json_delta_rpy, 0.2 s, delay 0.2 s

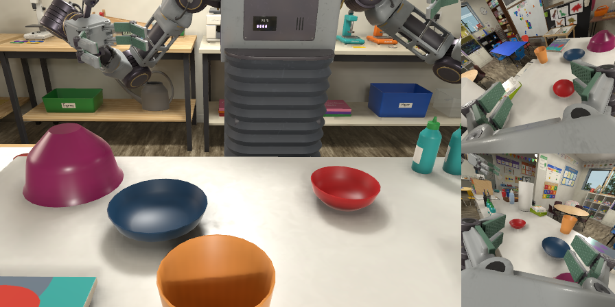R 437 -373 259, 63 76 -16, 75 -65 -14, 112. L 535 265 353, 67 -65 -36, -71 -70 -5, 112. Camera 1226 -167 397, -90 2 -43, 2 100 1

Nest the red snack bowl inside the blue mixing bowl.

{"right": {"position": {"x": 3.3, "y": 11.4, "z": -4.1}, "rotation": {"roll": -2.5, "pitch": -1.3, "yaw": 1.5}}}
